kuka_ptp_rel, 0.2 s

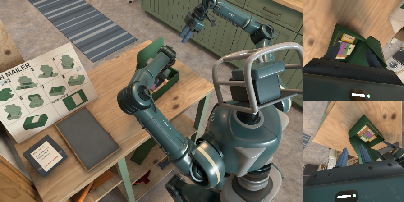R joints 116 46 -85 81 -65 88 -19, 528 -197 1074, 25 42 -87, -86 50 0, 36. L joints 136 16 -118 98 -73 73 6, 489 58 980, 41 11 -91, 83 37 42, 77. Torso joints 243. Base. Camera -111 542 1761, 49 -40 -77, -65 -76 -2

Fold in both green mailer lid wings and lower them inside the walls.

R: PTP_REL {A1 -4.53, A2 3.97, A3 1.64, A4 8.09, A5 -5.45, A6 -12.28, A7 -7.10}
L: PTP_REL {A1 -3.90, A2 -5.09, A3 -0.42, A4 -7.78, A5 1.13, A6 5.64, A7 -13.37}
